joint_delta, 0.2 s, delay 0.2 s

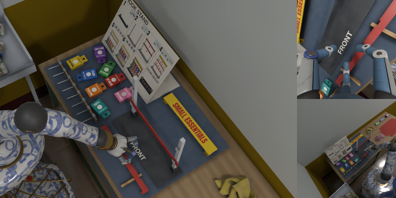R joints 54 34 23 122 3 0 142, 500 -241 83, 48 -10 -87, -87 0 -48, 56, tips 0 -36 146, 31 18 146, -31 18 146. Torso joints 585. Base. Camera 158 -778 1674, 30 38 -87, 84 -54 5

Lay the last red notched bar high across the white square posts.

R323519325356450817590501t500499500i499500500m500500500 B500500500
